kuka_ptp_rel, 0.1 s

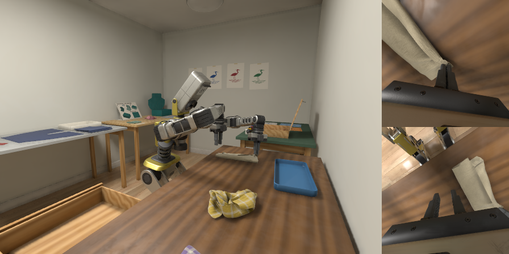R joints 110 15 -83 112 -68 94 -63, 298 3 911, 0 -1 -100, 31 95 -1, 28. L joints 87 36 -76 85 95 -92 -1, 505 140 840, 1 -22 -98, 77 62 -13, 2. Torso joints 239. Base. Camera 669 -1086 1203, -45 88 -17, 89 46 0

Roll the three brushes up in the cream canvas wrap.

L: PTP_REL {A1 -0.36, A2 0.38, A3 0.54, A4 -0.32, A5 0.89, A6 0.34, A7 0.95}
L: GRIP(2.9)
